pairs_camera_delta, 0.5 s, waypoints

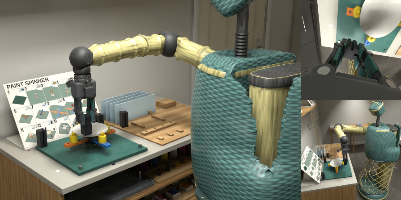R -246 68 1611, 2 96 29, 80 -19 56, 32. Base. Camera 731, -1 -96 -29

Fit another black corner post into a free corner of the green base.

position x=-36 y=+84 z=-28 rotation rx=-0.5 ry=-5.0 rz=-1.0 grip=-10 | base forward=+0 left=+0 turn_left=+0.0
